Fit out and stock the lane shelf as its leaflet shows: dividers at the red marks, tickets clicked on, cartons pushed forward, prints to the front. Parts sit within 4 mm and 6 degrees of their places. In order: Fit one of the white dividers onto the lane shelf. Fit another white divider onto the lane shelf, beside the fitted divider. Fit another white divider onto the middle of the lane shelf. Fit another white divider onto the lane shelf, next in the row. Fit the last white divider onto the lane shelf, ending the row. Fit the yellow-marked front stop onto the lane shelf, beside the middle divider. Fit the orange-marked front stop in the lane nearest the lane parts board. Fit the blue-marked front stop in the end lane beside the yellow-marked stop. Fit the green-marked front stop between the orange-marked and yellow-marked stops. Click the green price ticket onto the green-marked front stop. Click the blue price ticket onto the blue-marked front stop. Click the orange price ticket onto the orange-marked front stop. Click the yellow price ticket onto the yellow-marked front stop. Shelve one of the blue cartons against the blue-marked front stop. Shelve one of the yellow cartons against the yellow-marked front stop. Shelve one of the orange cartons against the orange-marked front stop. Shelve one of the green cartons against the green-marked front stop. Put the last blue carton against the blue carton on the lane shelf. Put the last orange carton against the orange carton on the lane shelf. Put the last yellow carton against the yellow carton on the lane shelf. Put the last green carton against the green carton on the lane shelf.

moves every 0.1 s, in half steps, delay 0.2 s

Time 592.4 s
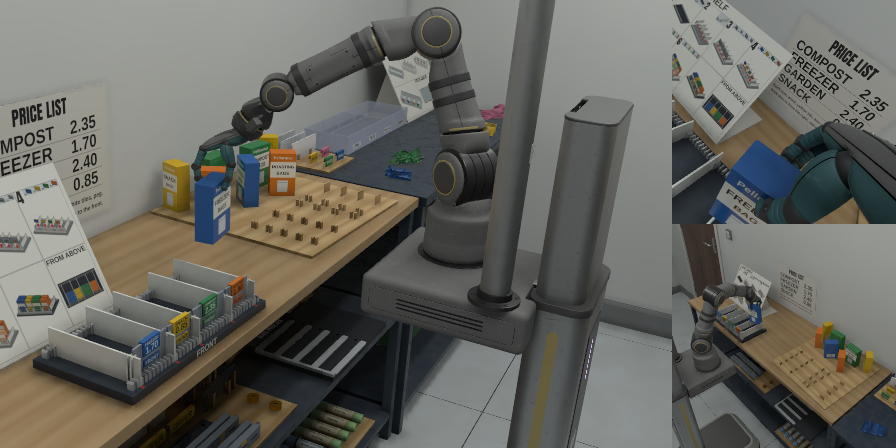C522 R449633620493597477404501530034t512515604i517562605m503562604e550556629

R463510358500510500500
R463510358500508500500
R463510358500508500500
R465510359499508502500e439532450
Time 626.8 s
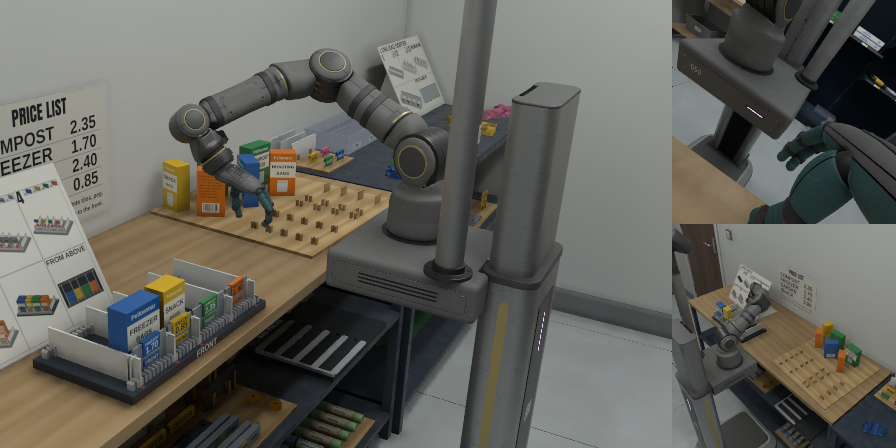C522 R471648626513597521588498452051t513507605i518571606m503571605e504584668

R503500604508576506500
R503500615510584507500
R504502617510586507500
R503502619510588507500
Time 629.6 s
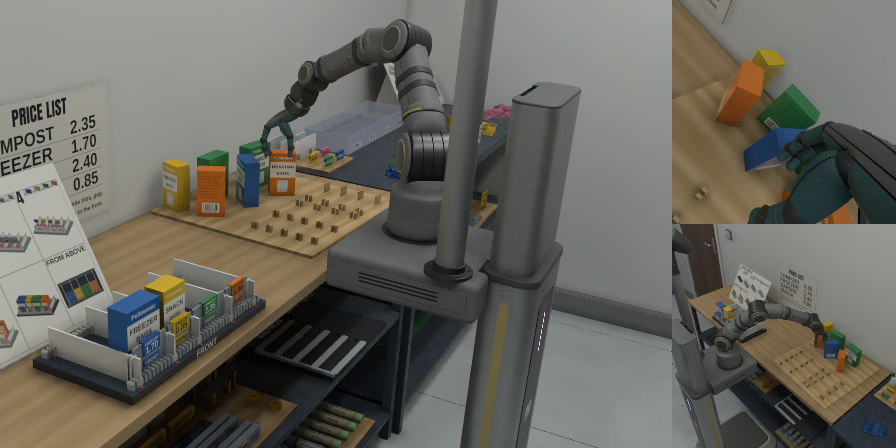C522 R475650747509599493417512555051t513507605i518571606m503571605e539570684

R501500614513586506500
R501500605511580505500
R499500593512572503500
R497500573510556502500
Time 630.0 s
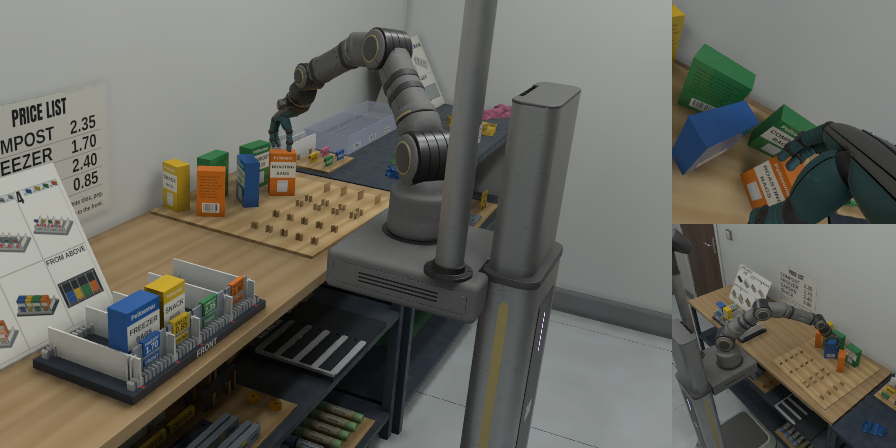C522 R476650765503600495451506587051t513507605i518571606m503571605e529577685

R498500551508542501500
R498500530
R498500514
hold
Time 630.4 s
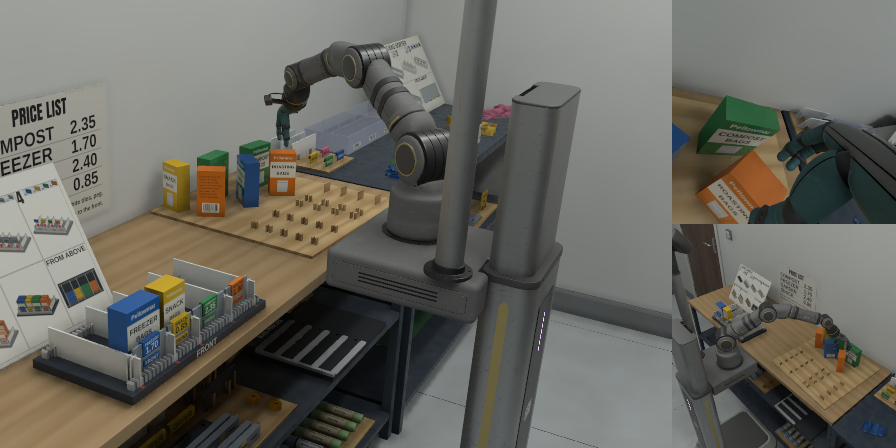C522 R476650777500600499479501598051t513507605i518571606m503571605e521584686

hold
hold
hold
hold
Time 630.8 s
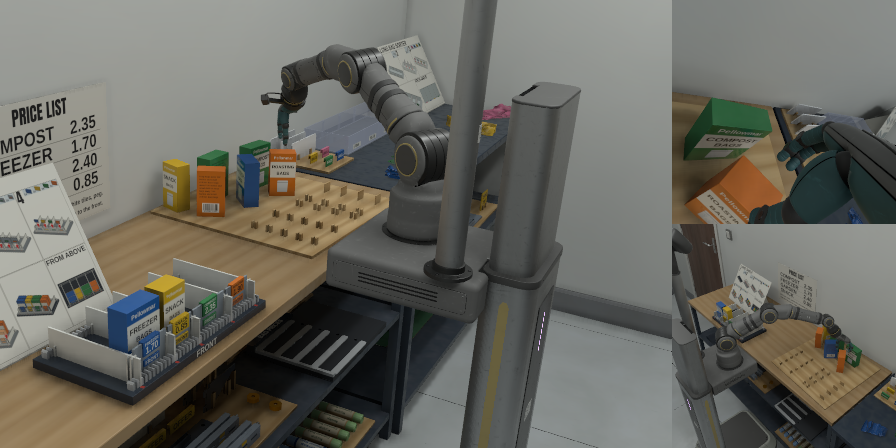C522 R476650778500600500482500598051t513507605i518571606m503571605e521585687

hold
R499502497
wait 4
R500512500500502500500
R500526500
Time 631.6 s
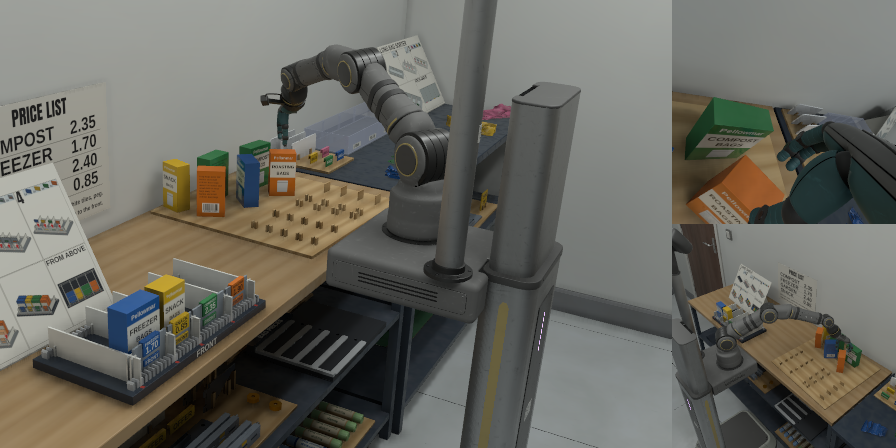C522 R475651778500600500482500598051t513507605i518571606m503571605e521585686

R500540500502502501500
R500548500
R500548500
R500542500
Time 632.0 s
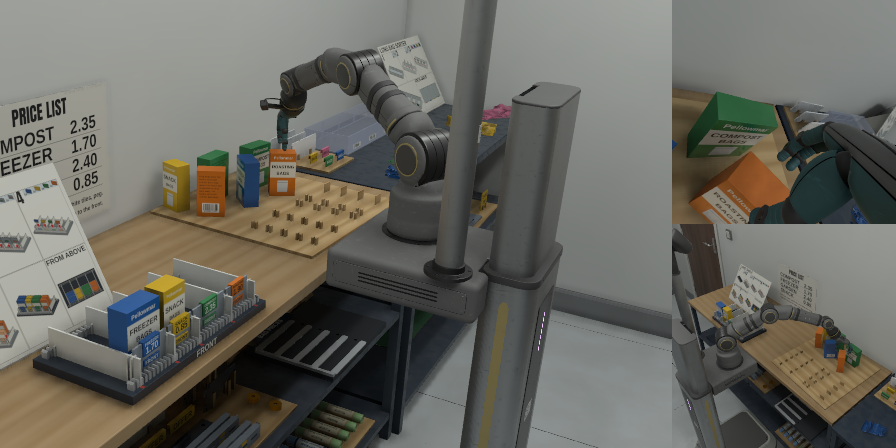C522 R475656778500600500483500599051t513507605i518571606m503571605e520587687

R500528500
R500516500
hold
hold
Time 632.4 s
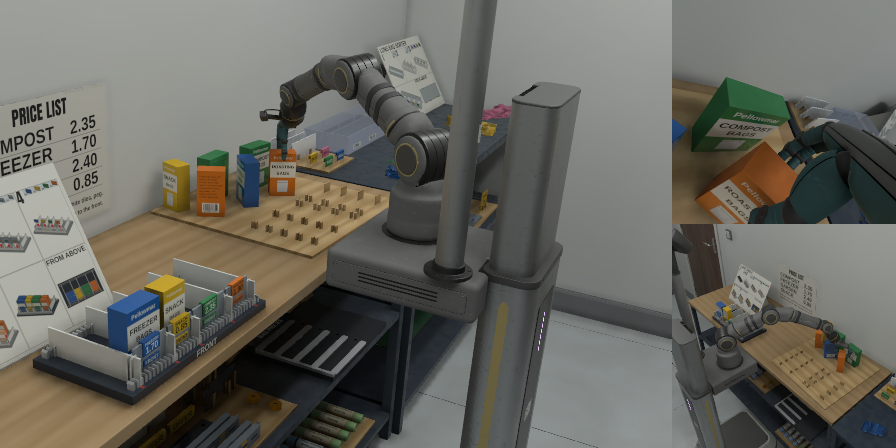C522 R475661778500600500483500599051t513507605i518571606m503571605e519589687

hold
Rt500503500i499498500m500497500
Rt500505500i499496500m500495500
Rt500505500m500495500
Rt500505500i500496500m500495500
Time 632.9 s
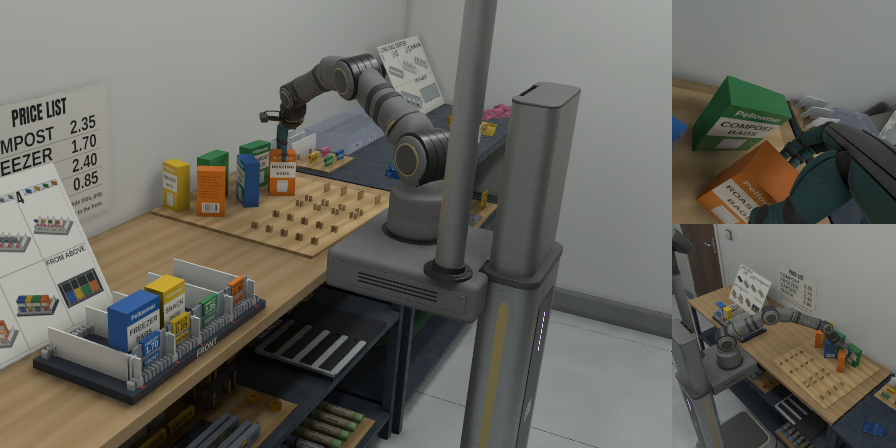C522 R475661778500600500483500599047t513509605i518570606m503568605e519589687

Rt500504500i500495500m500495500
Rt500504500i500495500m500495500
Rt499500500i500494500m500499500
Rt500499500i500494500m500501500
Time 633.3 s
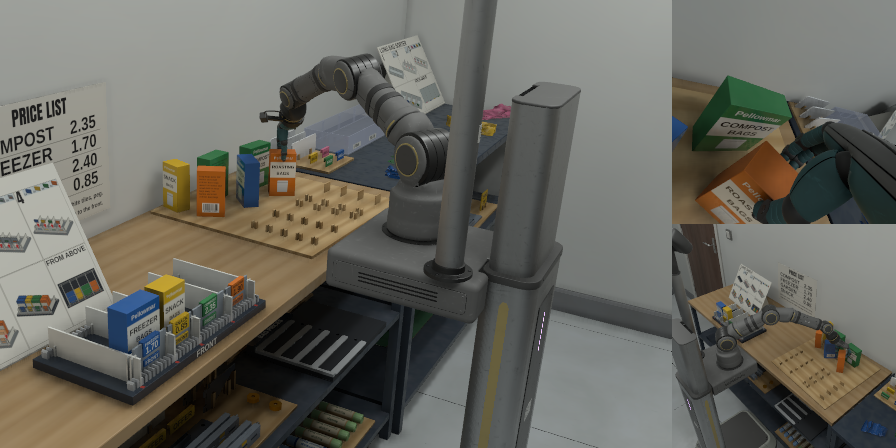C522 R475661778500600500483499599038t513513605i517564606m503564606e519589687

Rt500504499i500497499m500498499
Rt501513498i500494498m500495499
Rt501520496i500491497m500493498
Ri500489498
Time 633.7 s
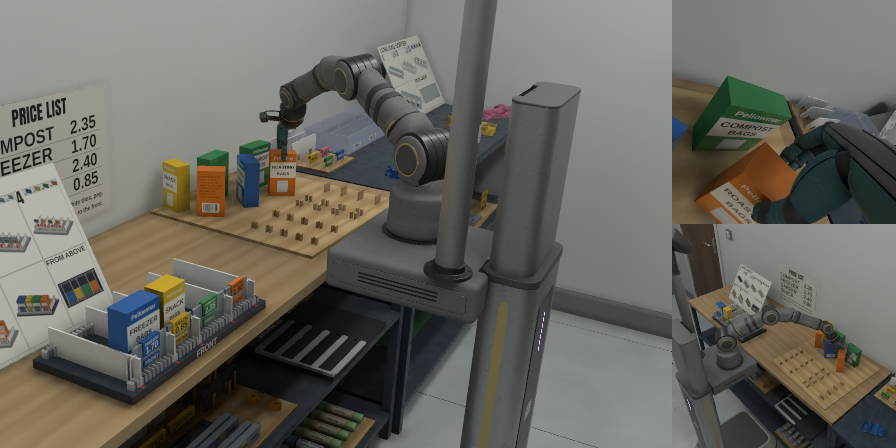C522 R475661778500600500483500599036t513513604i518562605m503563605e519589687

R500496500t501519496m500493498
R500482500i500488498
R501460498
R502430486500496500500
R506404472500492500500
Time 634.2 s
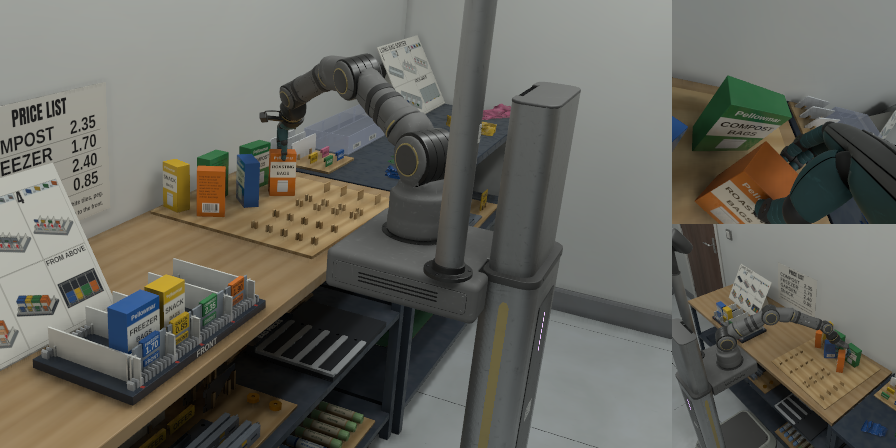C522 R475660778500600500483500599034t513515604i518561605m503562605e519588687

R507384453500488500500
R511374439500484500500
R513368429498482499500
R513368423498480499500
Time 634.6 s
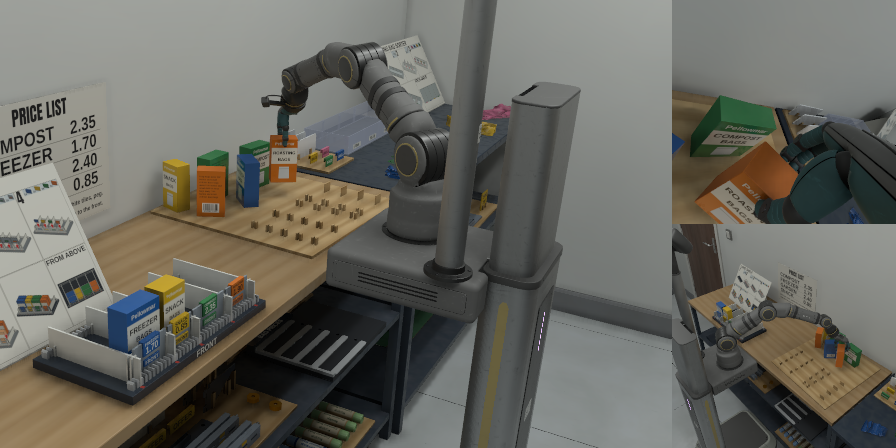C522 R476646773500600501479499598034t513515604i518561605m503562605e523577681

R512372416498480499500
R512378407498480499500
R509390393498480499500
R507406381498478499500
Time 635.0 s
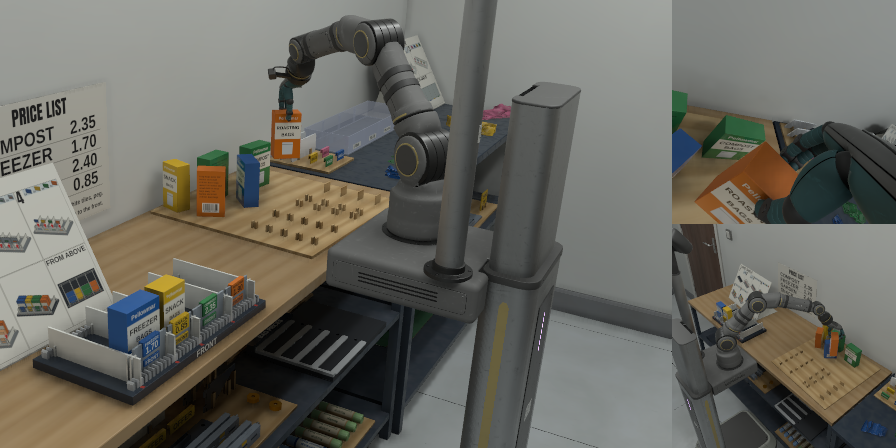C522 R478626762499600501469499595034t513515604i518561605m503562605e531564670

R502426368498478499500
R498446358498480499500
R496466352498482499500t503518496i499489497
R493480349498484499500
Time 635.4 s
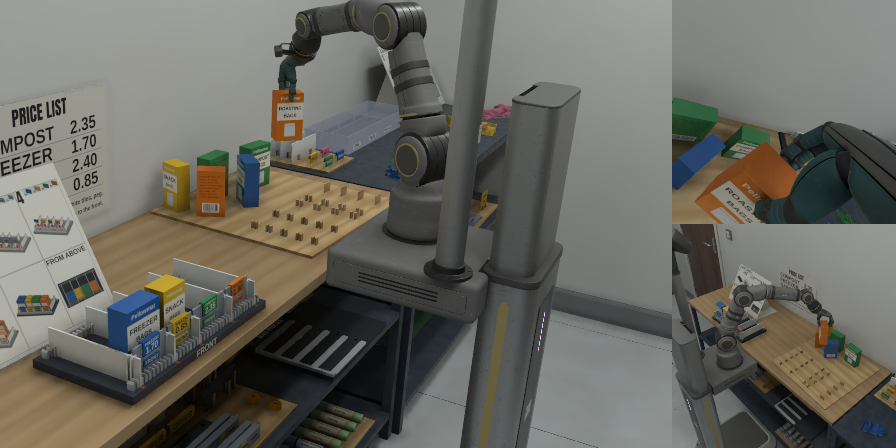C522 R479612743499600501458499591034t513515604i518561605m503562605e540555656

R492490346498484499500
R492496346498484499500
R490500346499484497500
R489500347499484497500
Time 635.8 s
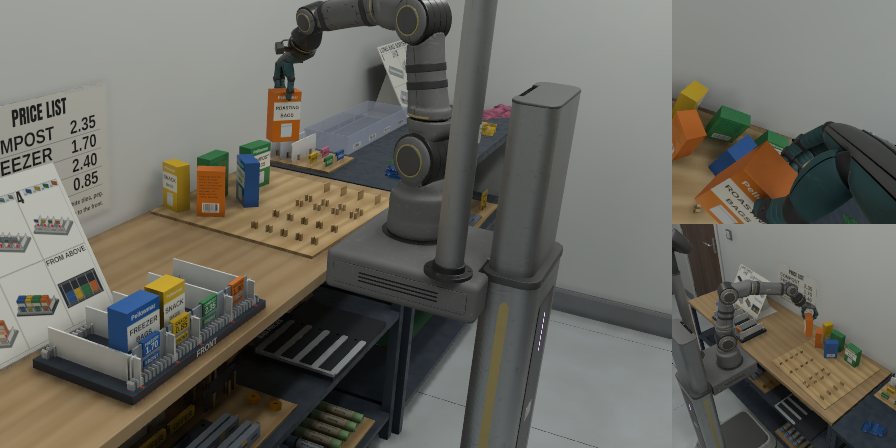C522 R478608720499600500451499587034t514515604i517561605m503562605e550551643

R487502347498484499500t500518496e556506435
R487500348500484500500
R485502348498484499500
R485500348498484499500
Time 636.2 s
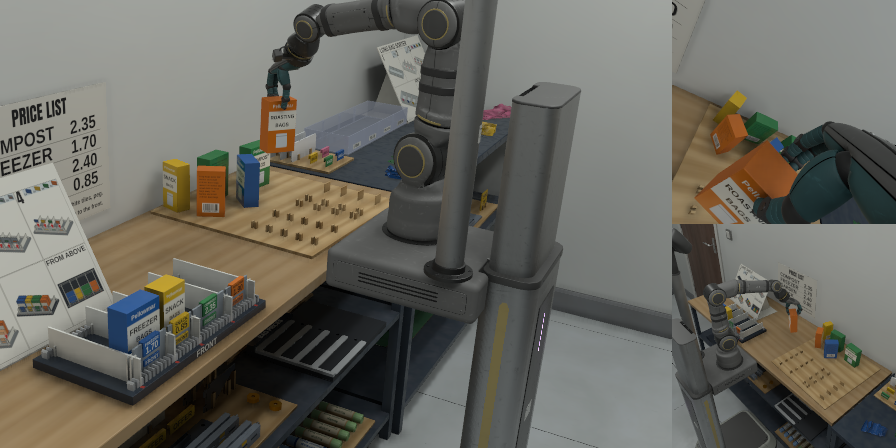C522 R476608696500600501443499582034t514515604i517562605m503562605e559552632

R483500347498484499500
R483500347498484499500
R480500348498484499500
R480500350498484499500
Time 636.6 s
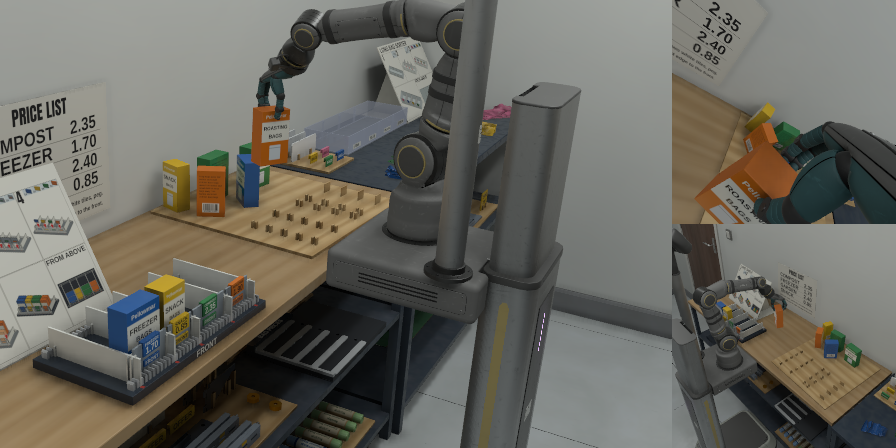C522 R473609672500600501436499577034t514515604i517562605m503562605e566554626

R480502350498484499500
R478506349498484499500
R477516351500482500500
R475530354500480500500t499518496
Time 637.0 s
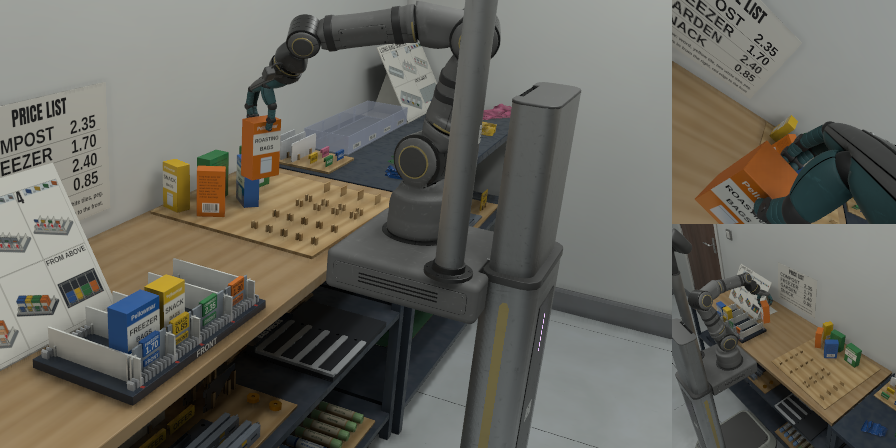C522 R470609649500600501430499572034t514515604i517562605m503562605e568554624

R470548361498476499500
R468564371498476499500
R465584383498474499500
R464596395498472499500
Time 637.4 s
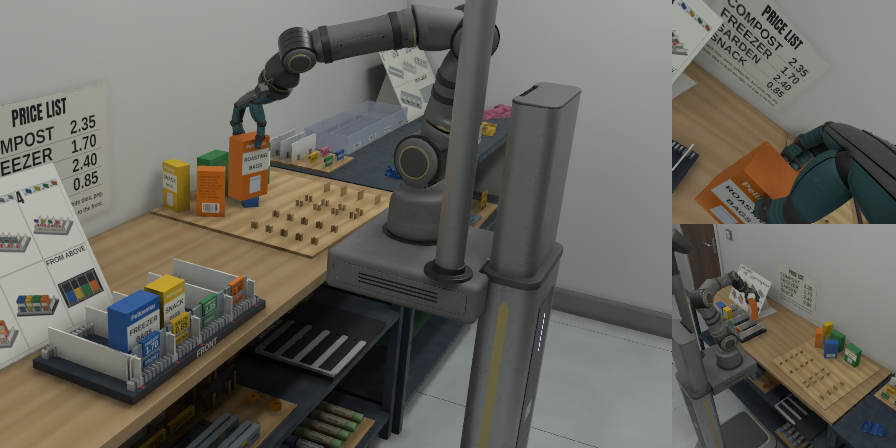C522 R466614626500600501423499564034t513515604i517561605m503562605e563553626

R465602409497472501500
R466598422495474502500
R472582438495478502500
R478564454497484503500
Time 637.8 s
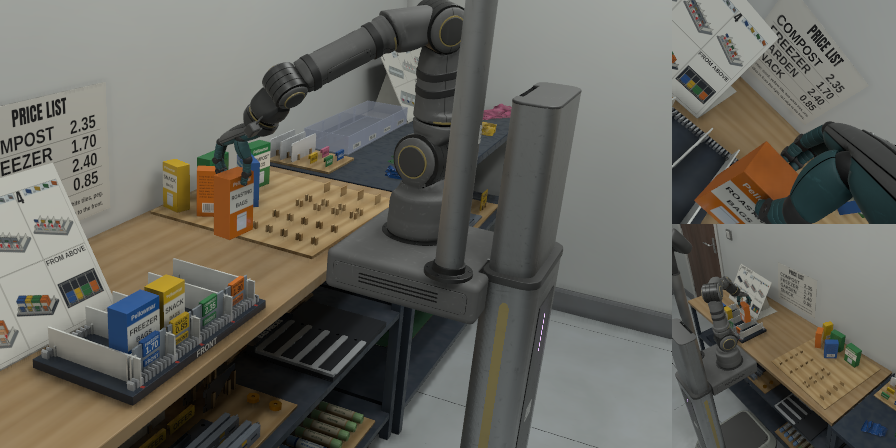C522 R461629610501600502415500552034t512515604i517561605m503562605e544552637

R488542473
hold
hold
hold
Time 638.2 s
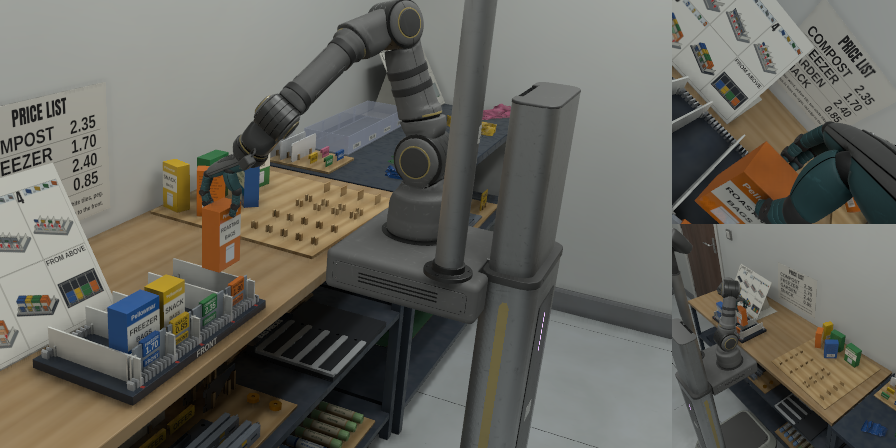C522 R457638603500600501411500545034t512515604i517561605m503562605e531555643

hold
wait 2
Rt502518496m501493498
R500496504
R499496506
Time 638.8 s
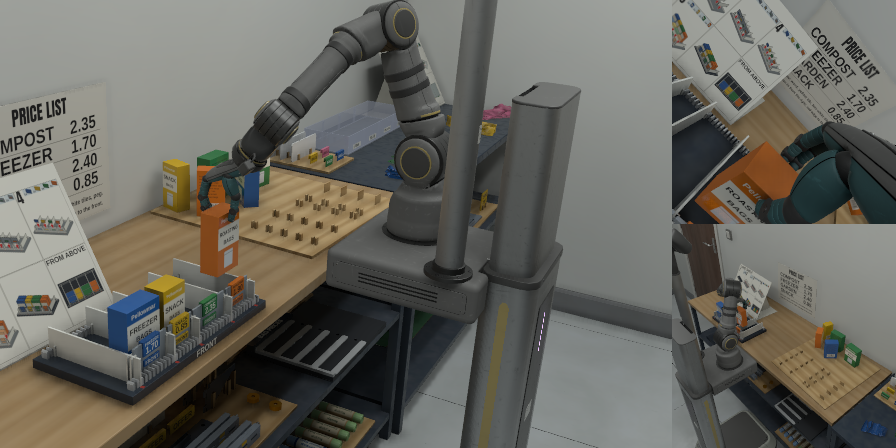C522 R457639603500600500411500545034t512515604i517561605m503562605e531555643

hold
hold
hold
R502512501
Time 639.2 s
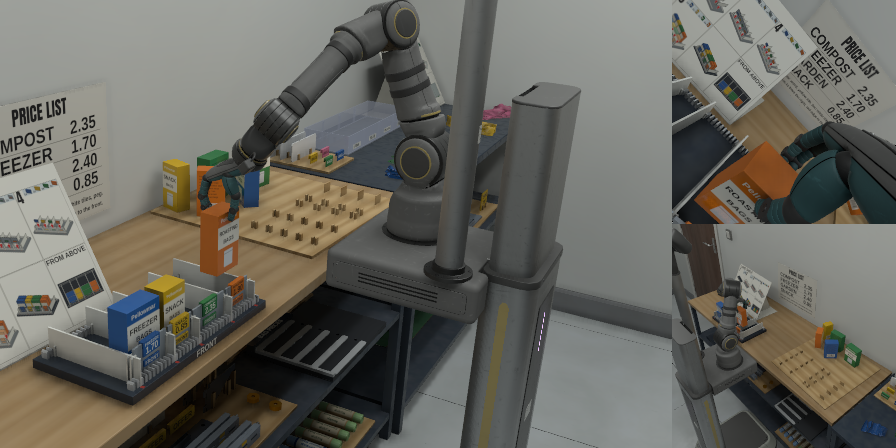C522 R457639603500600500411500545034t513515604i518561605m504562605e531555643

R504524502501498498500
R504532502
R504534502
R504532502
R502534501
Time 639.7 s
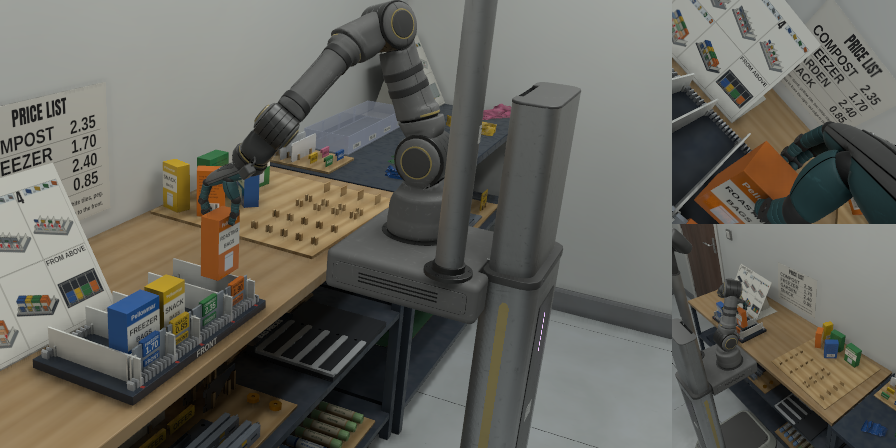C522 R458642603500600501410500544034t513515604i518561605m504562605e529556643

R501540503
R501550503
R501556503
R502556501
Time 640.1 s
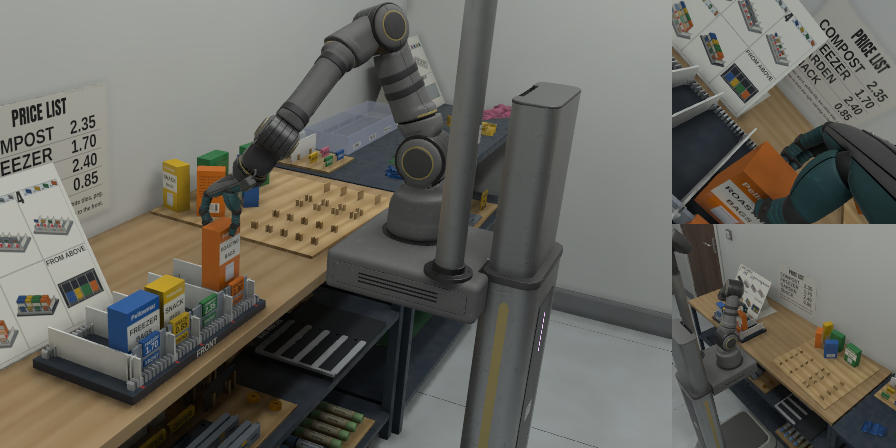C522 R458648603501600501410500544034t513515604i518561605m504562605e524558643

R502546501
R504534500
R507522499
R507514499
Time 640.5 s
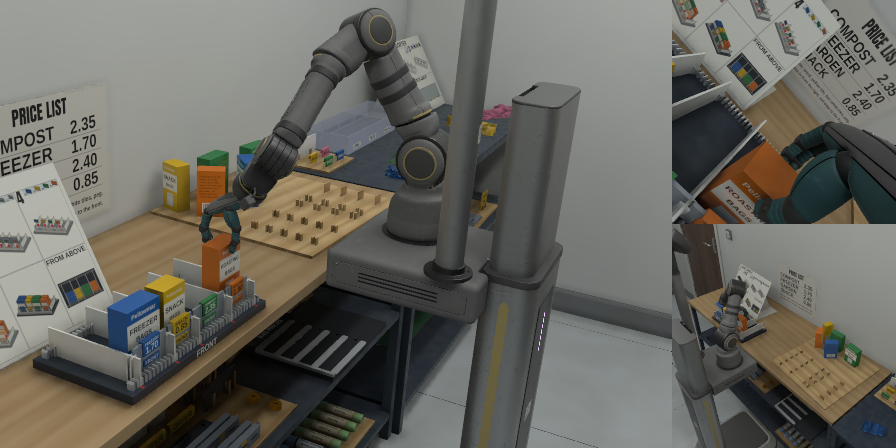C522 R458656603501600501410500544034t513515604i518561605m504562605e519561643

hold
R504504502
hold
hold
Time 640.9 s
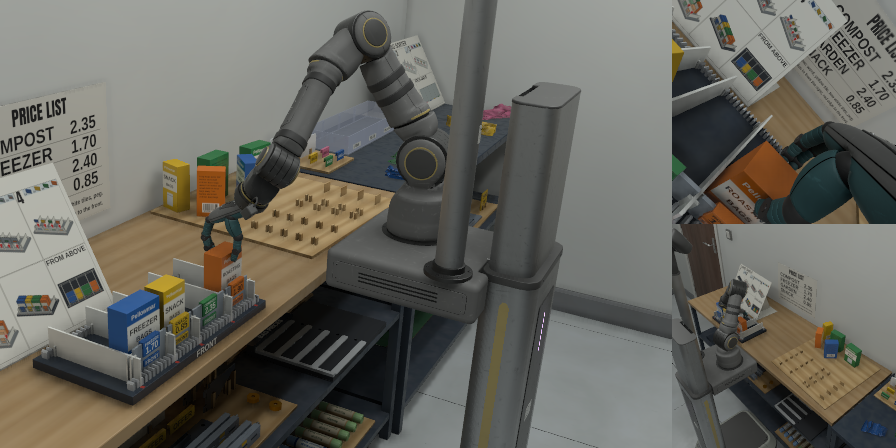C522 R459659602501600501410500544034t513515604i518561605m504562605e518562643

hold
Rt501509499i500494499m500496499
Rt499500500i500499500m500499500
Rt500499500i500501500m500501500
Rt500499500i500502500m500502500
Rt500499500i500502500m500503500
Rt500498500i500503500m500503500
Rt500494500i500507500m500507500
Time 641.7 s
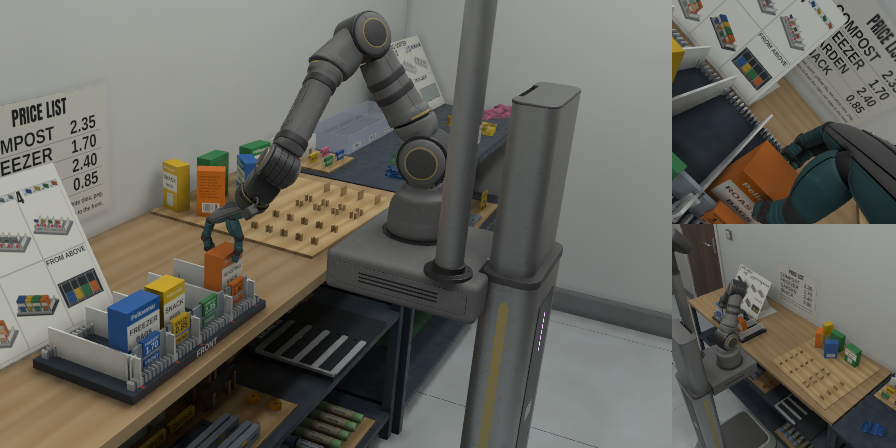C522 R459659602501600501410500544039t513512604i518564605m504564605e518562643

Rt500495500
hold
Rt500499500
R499494502
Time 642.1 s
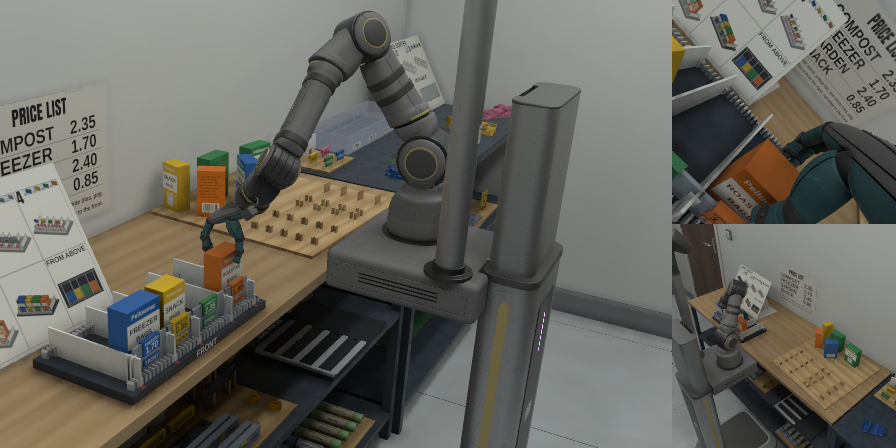C522 R459659602501600501410500544050t513508604i518570605m504570605e518562643

R499484502
R499470502
R501456503e527482507
R501448503
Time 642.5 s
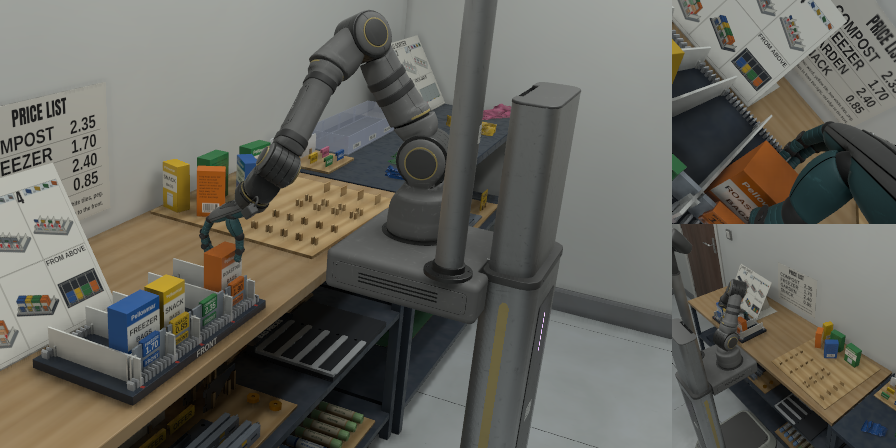C522 R459657602501600501410500544051t513507604i518571605m504571605e519561643

R501450503
R500462500
R500476500
hold
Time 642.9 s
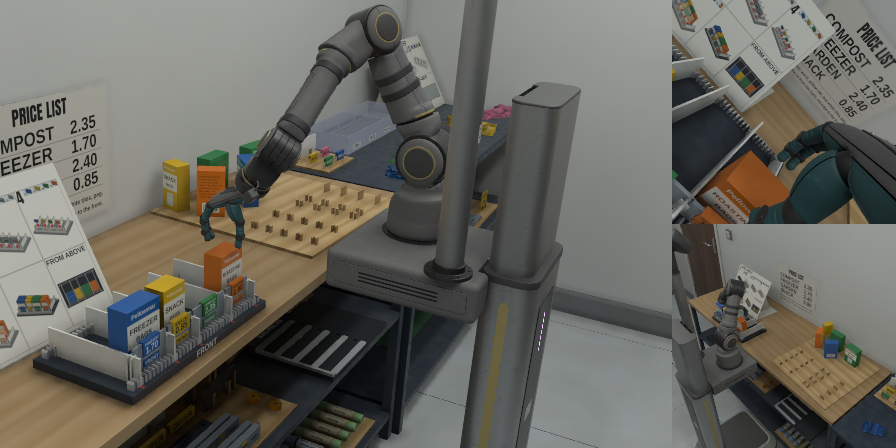C522 R459650602500600501410500544051t513507604i518571605m504571605e524558643

hold
hold
hold
B500499500
B500493500
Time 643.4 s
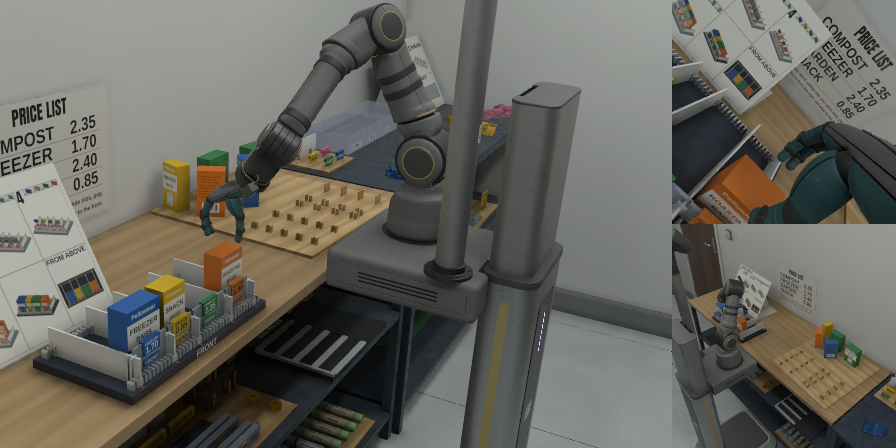C522 R459649602501600501410500544051t513507604i518571605m504571605e525558643

B500481500
B500467501
R503498508 B500455501
B501446501
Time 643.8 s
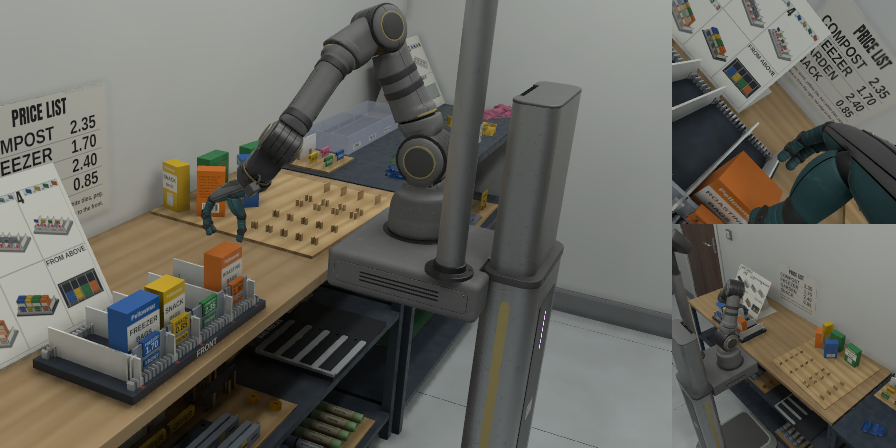C522 R461649606501600501410500544051t513507604i518571605m504571605e529557650

B501439501
B500436501
B500436501
B500440501
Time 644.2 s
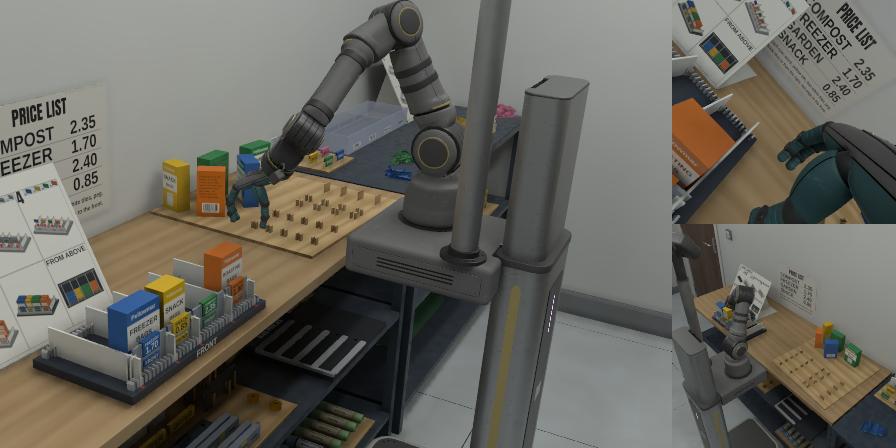C522 R472649628501600501410500544051t513507604i518571605m504571605e539558672

B500447501
B500457500
B501469500
B501483500
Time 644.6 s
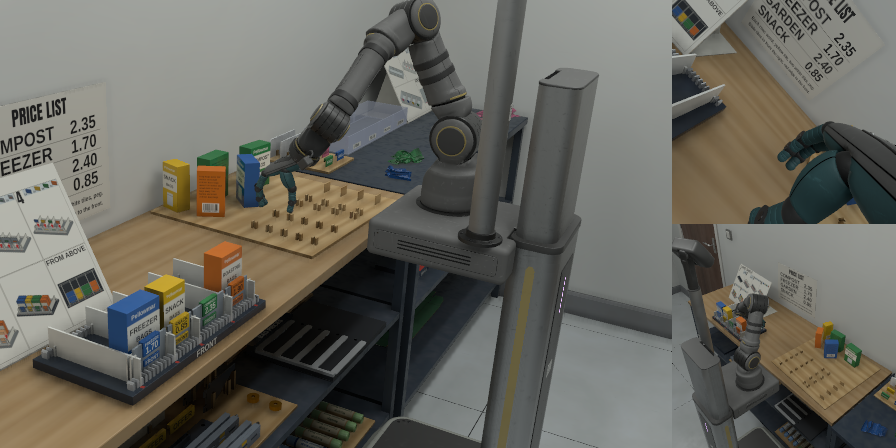C522 R483649649501600501410500544051t513507604i518571605m504571605e549558692

hold
hold
hold
hold
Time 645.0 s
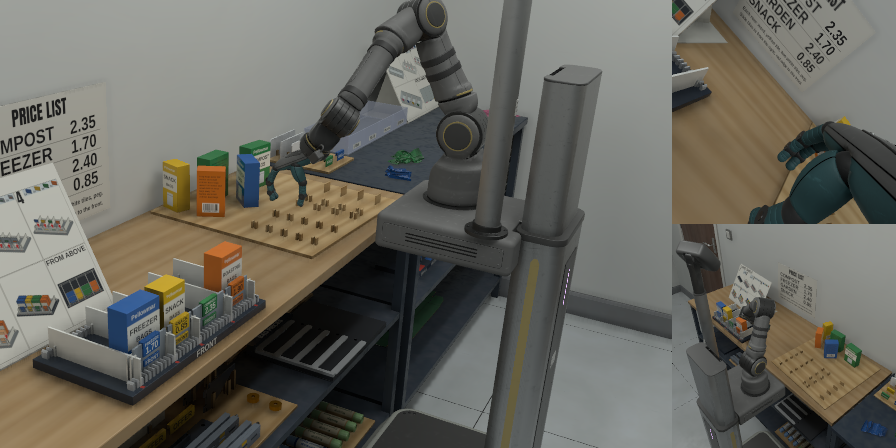C522 R485649655501600501410500544051t513507604i518571605m504571605e551558696

hold
R502496520
R503490545
R504482582500502500500
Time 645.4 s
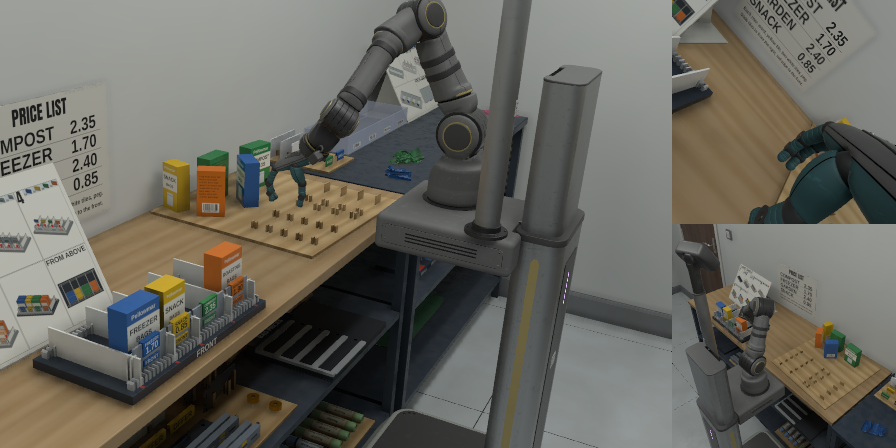C522 R485649655501600501410500544051t513507604i518571605m504571605e551557696

R506474613500504500500
R508470643
R509468663500504500500
R506466673500506500500
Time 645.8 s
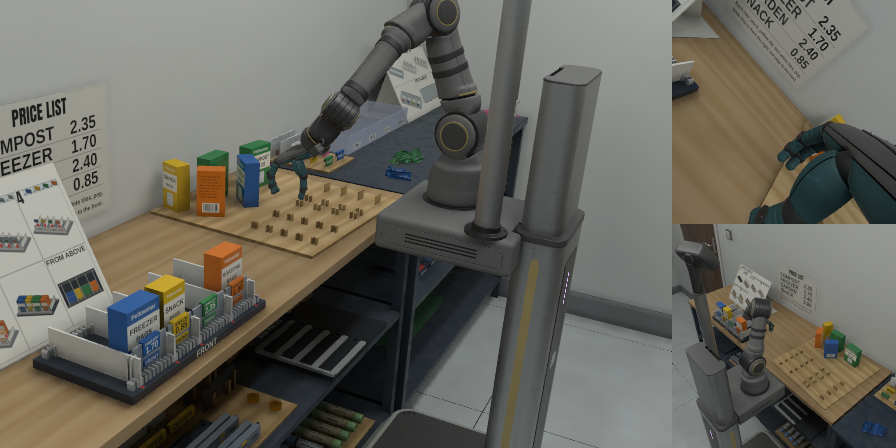C522 R486646667501600501410500544051t513507604i518571605m504571605e564553694

R500466676499506502500
R491468679
R486476679501504503500
R477484680501504503500
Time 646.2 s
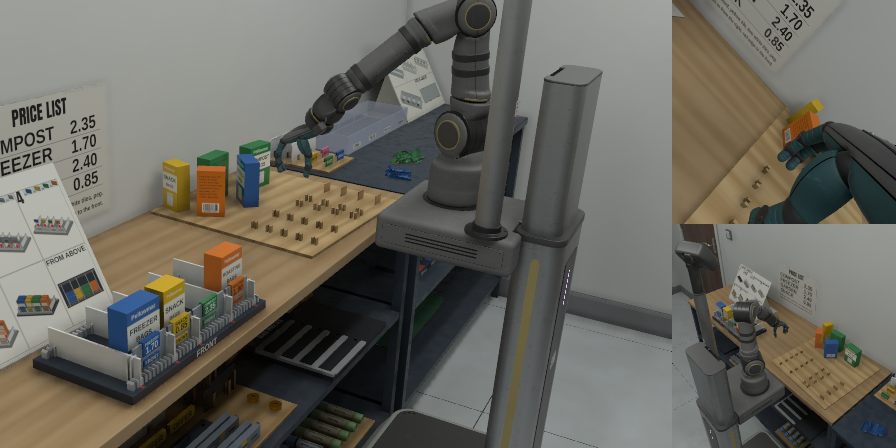C522 R487641693501600500412501547051t513507604i518571605m504571605e576551686

R471494679502504501500
R460504679502504501500
R451512675502504501500
R443520674
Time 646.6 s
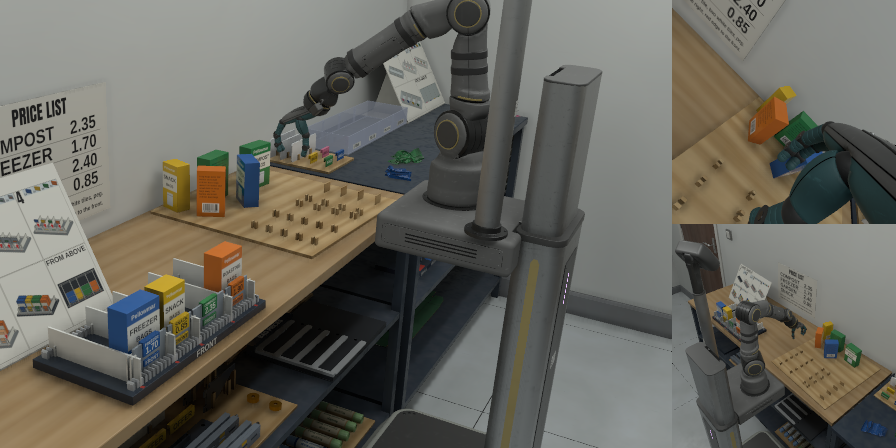C522 R483639720500600499413500549051t513507604i518571605m504571605e571551695

R438526669502504501500
R435530668
R433532667
R431532666500502500500
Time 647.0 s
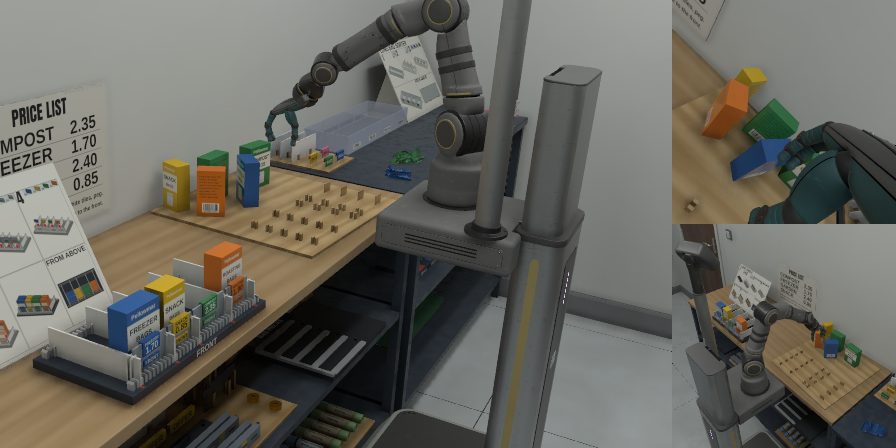C522 R474642746500600500414500550051t513507604i518571605m504571605e560557713

R431532662500504500500
R434530654
R439528642
R452524612
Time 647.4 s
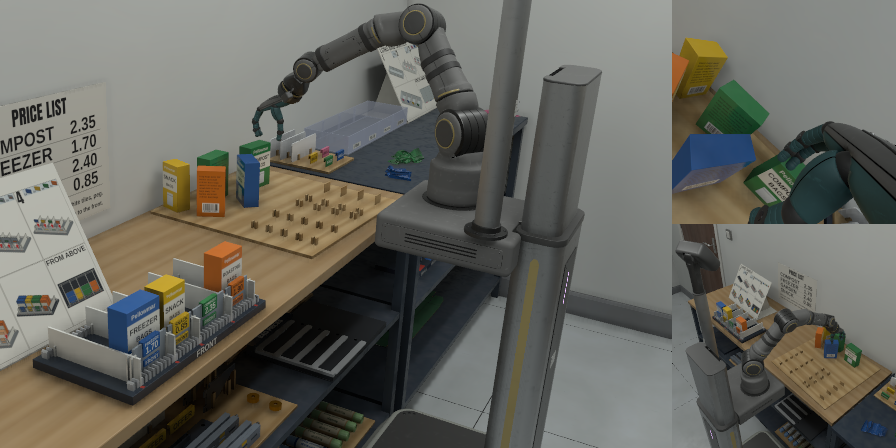C522 R464646772501600499414501551051t513507604i518571605m504571605e551571731

R464518583501502503500
R479510550
hold
hold
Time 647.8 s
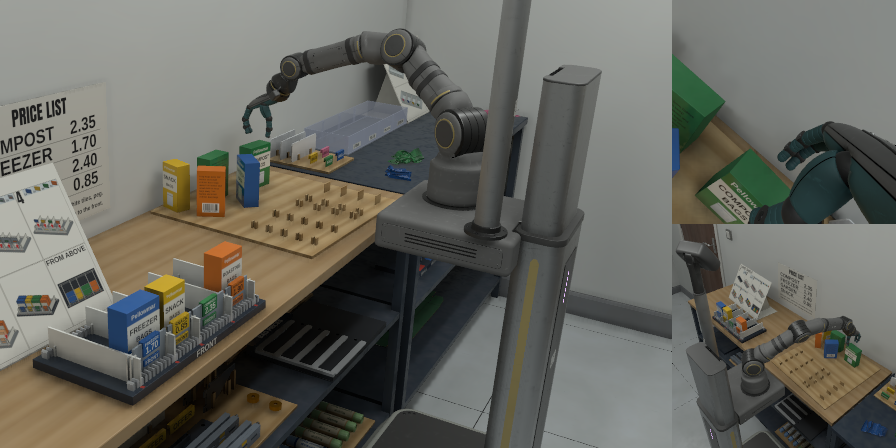C522 R457650789500600499415501552051t513507604i518571605m504571605e545585738

hold
hold
hold
hold
hold
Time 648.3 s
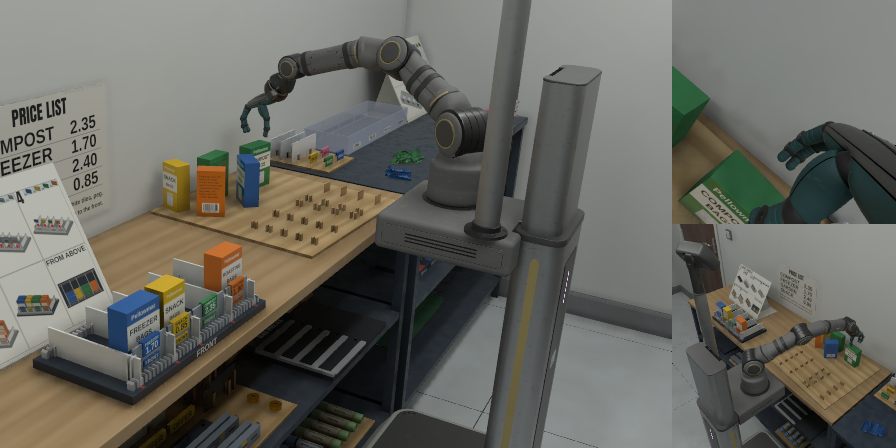C522 R456650791500600500415500553051t513507604i518571605m504571605e544587739

R499500497
hold
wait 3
R501512498
R503526499501500498500
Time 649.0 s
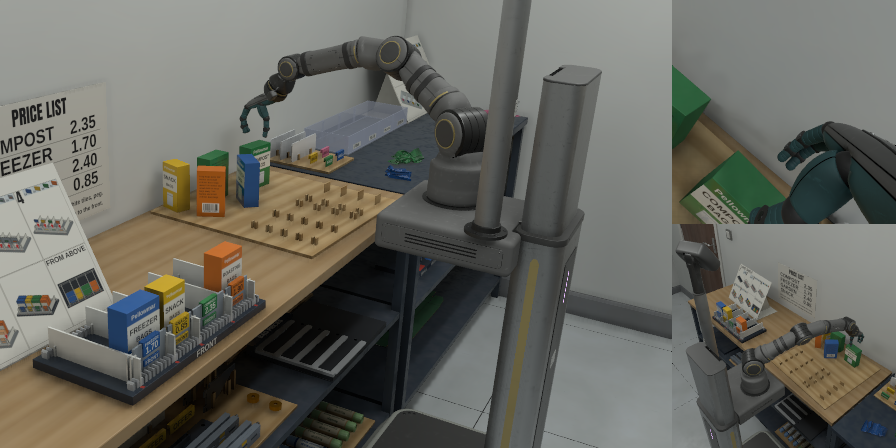C522 R455650791500600500415500553051t513507604i518571605m504571605e544587739

R503542499
R503550499
R503548499
R500542500
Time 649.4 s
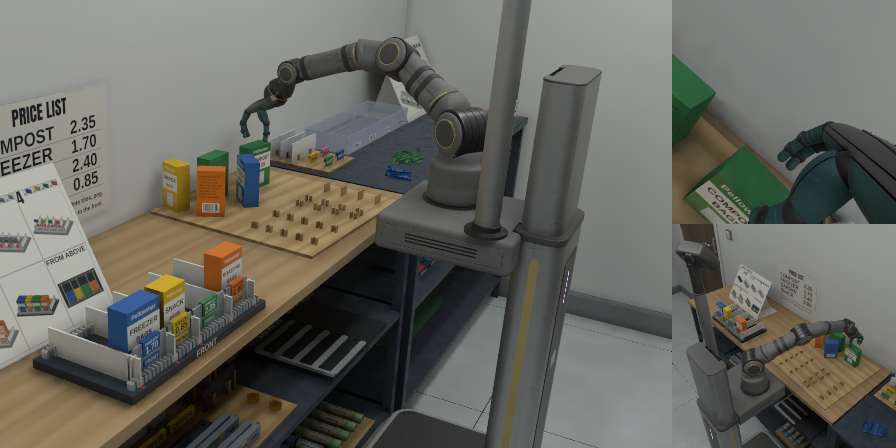C522 R456656791501600500415501553051t513507604i518571605m504571605e543588739

R500530500
hold
hold
hold
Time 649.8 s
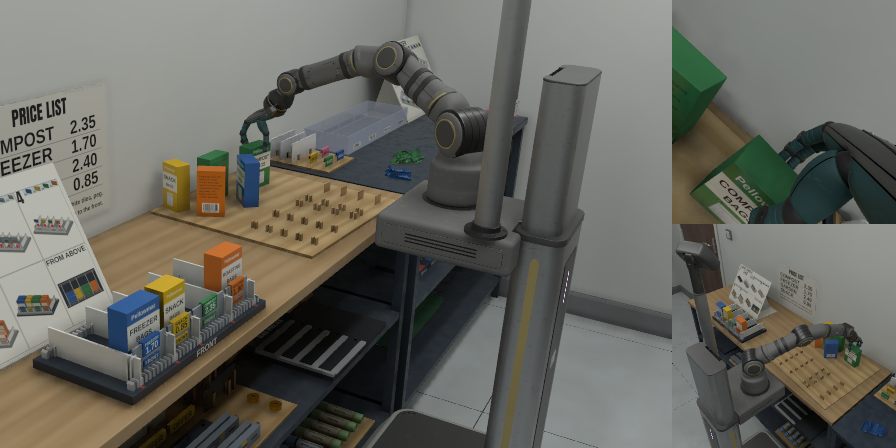C522 R456661791501600500415501553051t513507604i518571605m504571605e542590740

hold
Rt500503500i500497500m500497500
Rt500506500i500495500m500495500
Ri500495500
Rt500505500i500495500m500495500
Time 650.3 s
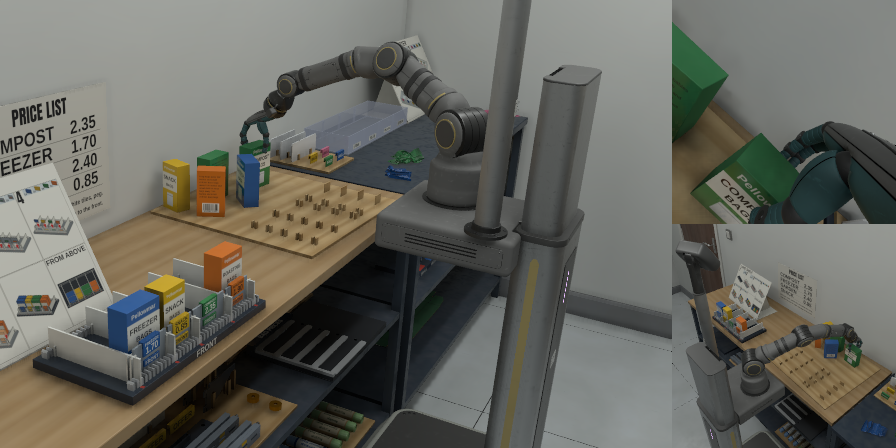C522 R456661791501600500415501553047t513509604i518568605m504569605e542590740

Rt500504500i500495500m500495500
Rt500504500i500495500m500495500
Rt500499500i500501500m500498500
Rt500506499i500497499
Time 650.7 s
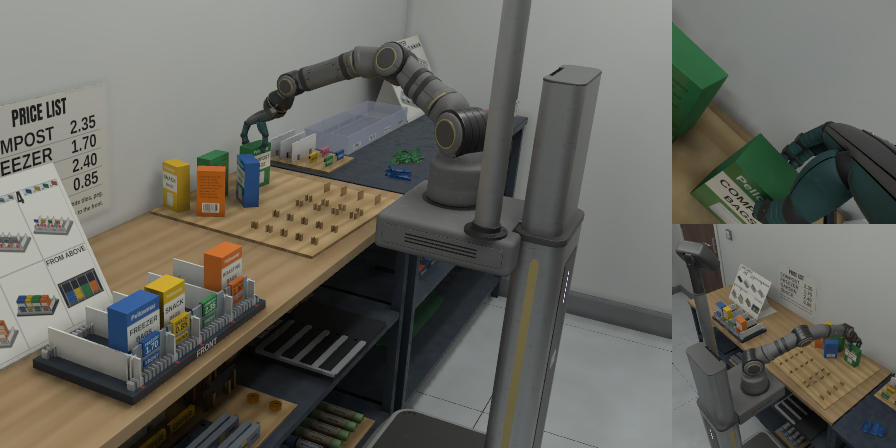C522 R456661791501600500415500553038t513513605i518563605m504564605e542590740

Rt500514498i500493499m500497499
Rt501519496i500489498m500495498
R502496501
R500486500t501517496i499487497m500493498
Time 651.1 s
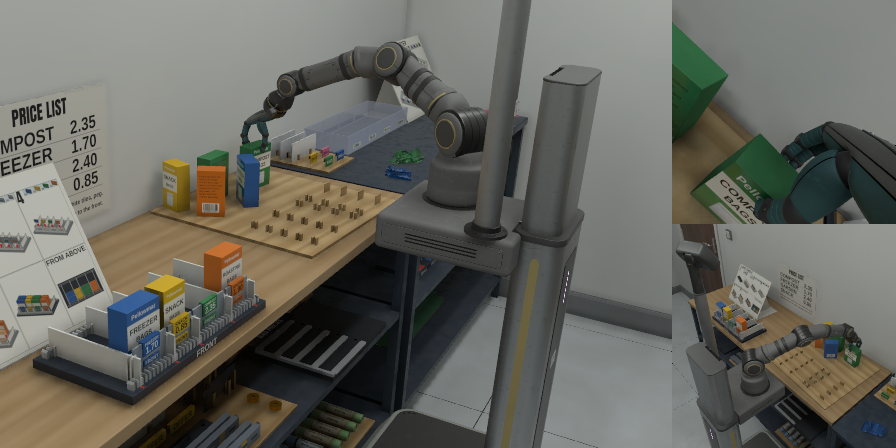C522 R456661791501600500415501553035t513516604i518563605m504564605e542590740

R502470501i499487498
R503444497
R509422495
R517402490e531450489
